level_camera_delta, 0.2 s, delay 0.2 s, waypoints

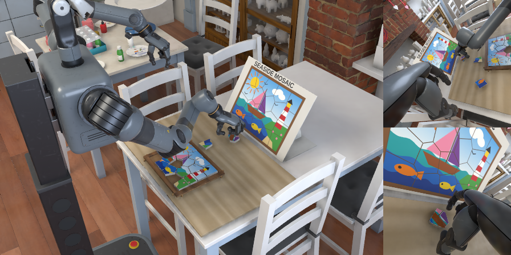R 105 1128 1467, 2 100 -1, 100 -2 -3, 30, tips 17 15 108, 27 78 109, 6 44 75, -13 41 66. L -184 885 1685, 0 100 0, -96 0 29, 30, tips 16 -15 124, 26 -78 125, 6 -44 75, -13 -40 66. Base. Camera 1903, -3 59 80, 100 6 0

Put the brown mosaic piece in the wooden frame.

R514505507501499500499t499500500i500500500m500500499r500500500 L500500500500501500501t500500500i500500500m500500500r500500500 B501500500
